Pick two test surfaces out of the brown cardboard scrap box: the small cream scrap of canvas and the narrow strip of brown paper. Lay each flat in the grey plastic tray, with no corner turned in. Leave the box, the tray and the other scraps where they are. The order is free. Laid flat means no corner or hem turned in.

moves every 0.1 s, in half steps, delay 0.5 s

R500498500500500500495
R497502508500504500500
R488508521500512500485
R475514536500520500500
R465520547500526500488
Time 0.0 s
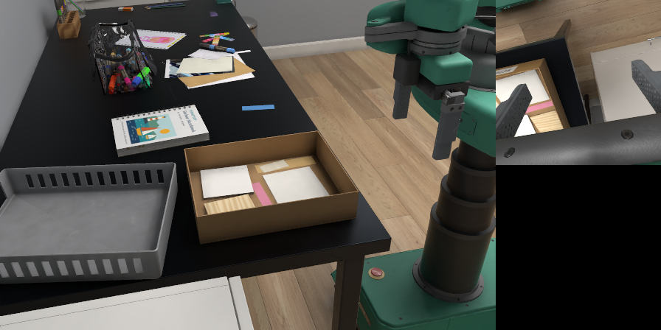C533 R558593405500600500521500402110e591492441

R458526555500532500500
R454528560500534502488
R453528564500536502500
R453530566500538500489
R453530564500538500500
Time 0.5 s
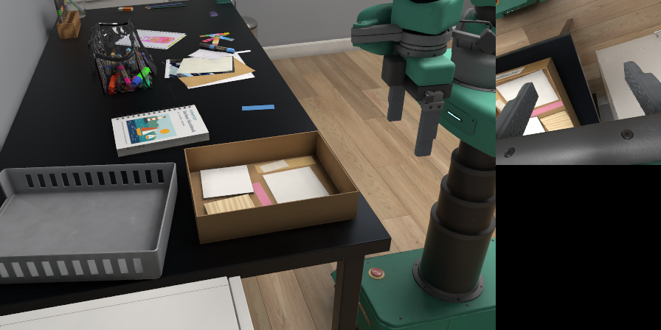C533 R553596412500600500508500400083e587493444

R451530564502536502488
R453530566502536502500
R453530564502536502492
R453530564500538502500
R453530564500538500500
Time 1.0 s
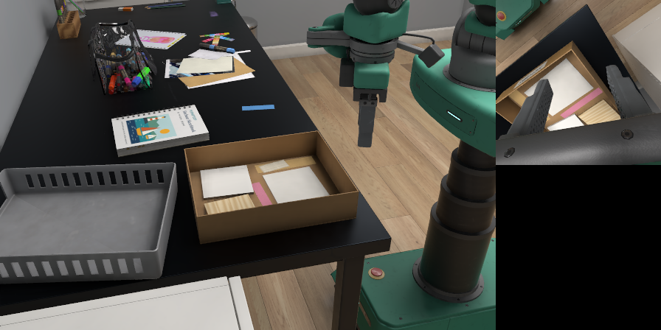C533 R541605428500600499475500403060e576497451

R453532566500536500500
R453532566502536500500
R453532566502536502500
R453530564500538502500
R455528562500536502500
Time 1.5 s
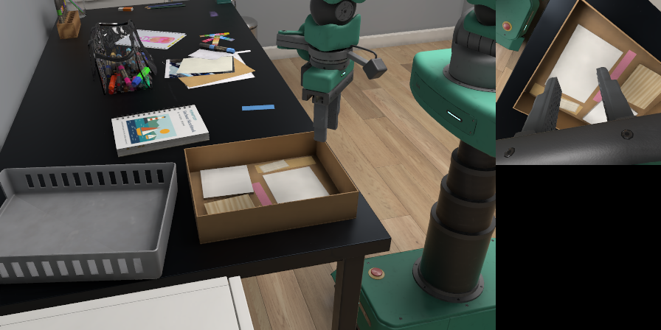C533 R528613445500600499444500417040e564502459

R456528559500534500500
R462526551502530500500
R467520543502524502500
R474512532500518502500
R482508525500514502500
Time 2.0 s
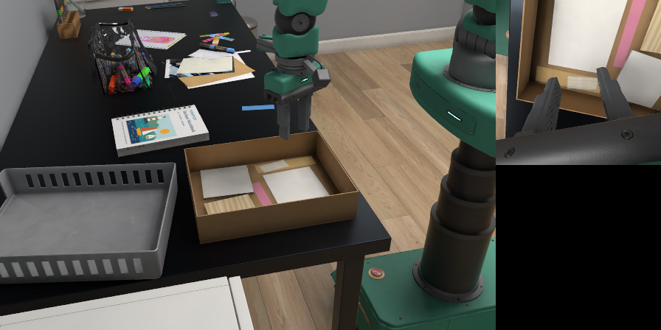C533 R515622462500600500420500440040e551509468

R489506515500510502500
R496502506
hold
hold
hold
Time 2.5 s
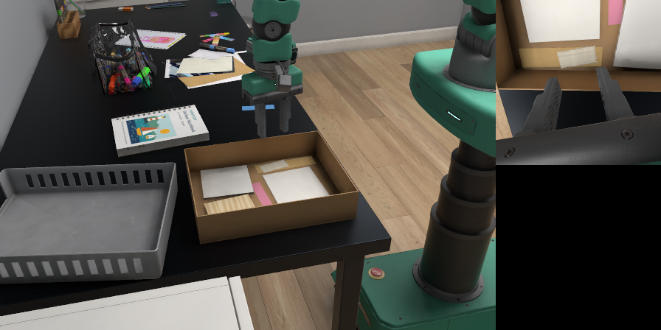C533 R507627472500600500409500458040e543514475

hold
R502496500
hold
R502496500
hold
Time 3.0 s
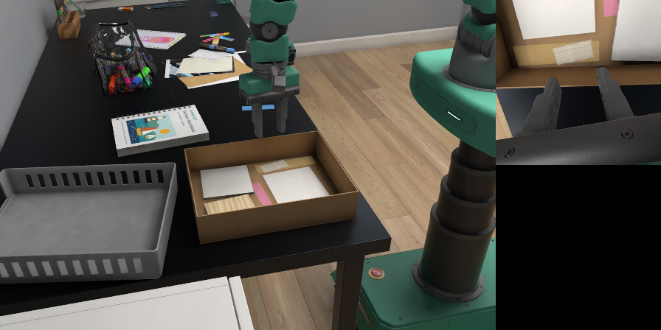C533 R506628473500600500408499460040e542514475

hold
R506512500
R510530499
R512548499
R510558497500502500500
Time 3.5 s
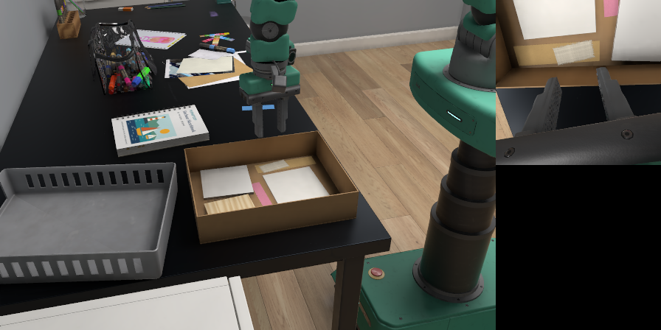C533 R507628473500600500408500460040e543514475

R508556497
R506548500
R502536500
R500528500
R502516500
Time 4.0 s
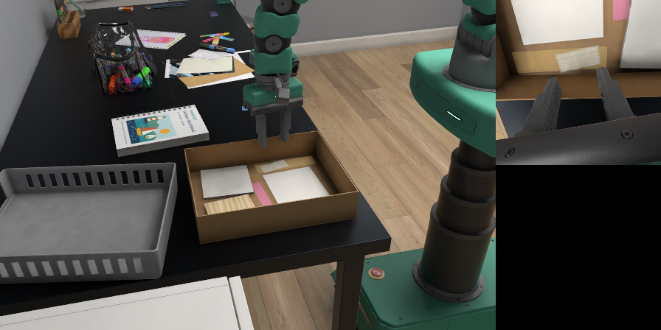C533 R508637473500600500408500461040e539520474

R502508502
R502504500
R500504500
R500504500
R500506500
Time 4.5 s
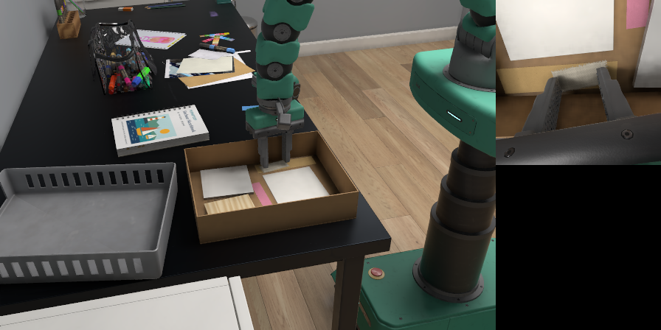C533 R509647472500600500408500461040e535528473

hold
hold
hold
R500504500500500500490
R500504500500500500490
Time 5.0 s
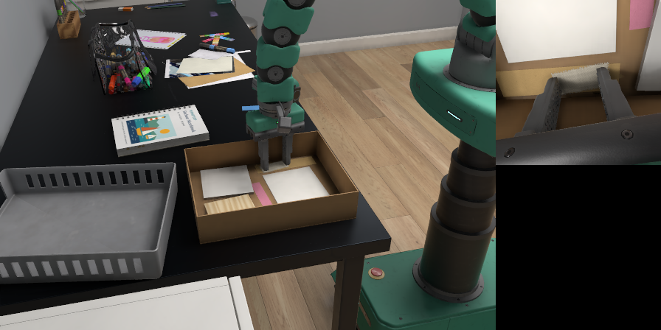C533 R509648472500600500408500461040e535528473

R502506500500500500490
R502504500500500500490
R502504500500500500490
R500504500500500500490
R500506500500500500490
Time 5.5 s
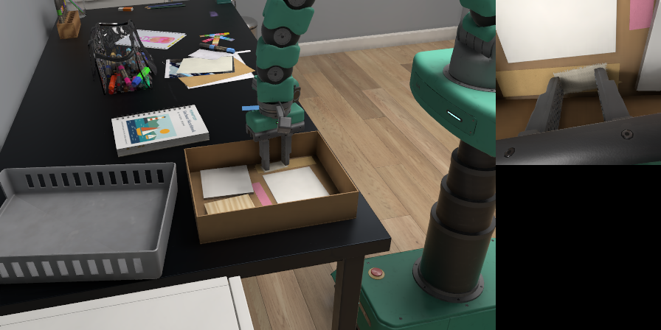C533 R509648472500600500408500461031e535528473

R500504500500500500494
R502504502500500500495
R502504502
hold
R502490500
